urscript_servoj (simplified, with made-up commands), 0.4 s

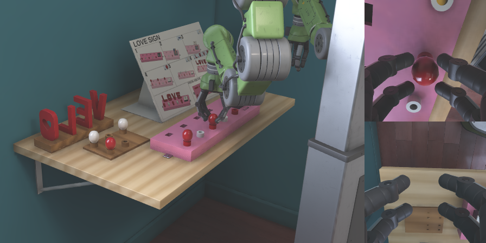R joints 33 -24 80 58 117 151 -26, 405 -408 175, 0 0 -100, -35 94 0, 30, tips 18 -23 146, 18 23 147, -18 23 146, -18 -23 147. L joints -31 -25 62 68 131 133 -169, 390 12 78, 0 0 -100, -87 -49 0, 24, tips 18 20 147, 18 -20 146, -18 -20 146, -18 20 146. Torso joints 767. Base. Camera -723 1114 732, 69 -60 -40, -64 -76 4
right: servoj([0.5746, -0.4165, 1.3967, 1.0119, 2.0467, 2.6357, -0.4554])
right: rq_move(194)
right: set_thumb([0.018, -0.023, 0.146])
right: set_index([0.018, 0.023, 0.147])
right: set_middle([-0.018, 0.023, 0.146])
right: set_ring([-0.018, -0.023, 0.147])
left: servoj([-0.5396, -0.4447, 1.0824, 1.1910, 2.2892, 2.3160, -2.9448])
left: rq_move(207)
left: set_thumb([0.018, 0.020, 0.147])
left: set_index([0.018, -0.020, 0.146])
left: set_middle([-0.018, -0.020, 0.146])
left: set_ring([-0.018, 0.020, 0.146])
set_torso([0.767])
set_base([0.000, 0.000, 0.0000])

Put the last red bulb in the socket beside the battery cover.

right: servoj([0.5737, -0.4167, 1.3973, 1.0118, 2.0460, 2.6362, -0.4550])
right: rq_move(195)
right: set_index([0.018, 0.022, 0.147])
right: set_ring([-0.018, -0.024, 0.146])
left: servoj([-0.4155, -0.5646, 1.3271, 1.1586, 2.1661, 2.4878, -3.0182])
left: rq_move(203)
left: set_thumb([0.018, 0.021, 0.147])
left: set_index([0.018, -0.021, 0.147])
left: set_middle([-0.018, -0.022, 0.146])
left: set_ring([-0.018, 0.022, 0.146])
